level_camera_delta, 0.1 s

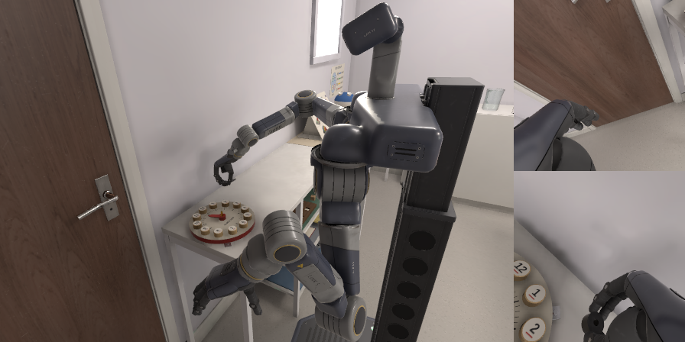R -157 533 1056, 0 100 0, -93 0 38, 20, tips 15 28 125, 24 63 125, 7 62 125, -10 40 58, -21 40 53. L -75 500 411, 0 100 0, 97 0 -23, 96, tips 15 12 123, 21 -106 124, 4 -106 125, -13 -107 122, -28 -104 102. Base. Camera 1430, -2 42 91, 100 4 0

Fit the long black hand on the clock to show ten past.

R501500457500483500485t500515496i499495499m500491496r500501498l500501499 L500500500 B500500500
